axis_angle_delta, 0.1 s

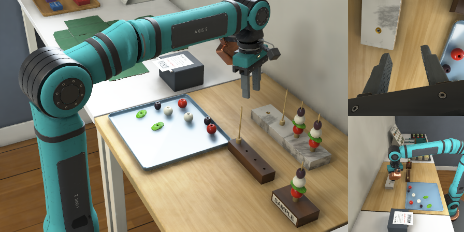R 618 86 120, 5 -11 -99, -91 -42 0, 43. Camera -93 -864 834, 37 74 -57, 90 -44 0

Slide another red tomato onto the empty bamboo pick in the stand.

position: -4.4 5.2 -2.7; rotation: -0.20 -0.14 0.97 15.0
